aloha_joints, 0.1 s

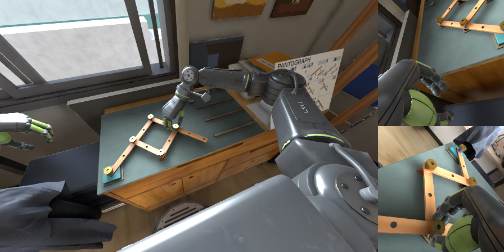R joints 85 40 -91 91 119 -68 -65, 449 -102 56, 0 -1 -100, -32 95 -1, 17, tips 15 29 124, 23 61 125, 6 62 125, -10 40 63, -21 39 57. L joints 97 69 -93 81 124 -74 -61, 486 363 134, 0 0 -100, -34 94 0, 33, tips 15 -23 124, 23 -71 126, 6 -70 125, -10 -40 66, -21 -39 59. Torso joints 357. Base. Head -21 51. Camera 94 -27 500, 58 -23 -78, -36 -93 0
[1.697, 1.203, -1.629, 1.415, 2.165, -1.298, -1.072, 0.34, 0.015, -0.023, 0.124, 0.023, -0.071, 0.126, 0.006, -0.070, 0.125, -0.010, -0.040, 0.066, -0.021, -0.039, 0.059, 1.488, 0.701, -1.584, 1.583, 2.082, -1.195, -1.140, 0.18, 0.015, 0.029, 0.124, 0.023, 0.061, 0.125, 0.006, 0.062, 0.125, -0.010, 0.040, 0.063, -0.021, 0.039, 0.057, 0.357, 0.000, 0.000, 0.000, -0.372, 0.890]

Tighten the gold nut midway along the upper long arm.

[1.697, 1.203, -1.629, 1.414, 2.165, -1.298, -1.073, 0.34, 0.015, -0.023, 0.124, 0.023, -0.071, 0.126, 0.006, -0.071, 0.125, -0.010, -0.040, 0.066, -0.021, -0.039, 0.059, 1.488, 0.705, -1.585, 1.587, 2.078, -1.185, -1.123, 0.02, 0.019, 0.062, 0.110, 0.021, 0.044, 0.119, 0.005, 0.044, 0.117, -0.010, 0.040, 0.061, -0.020, 0.040, 0.055, 0.357, 0.000, 0.000, 0.000, -0.370, 0.891]
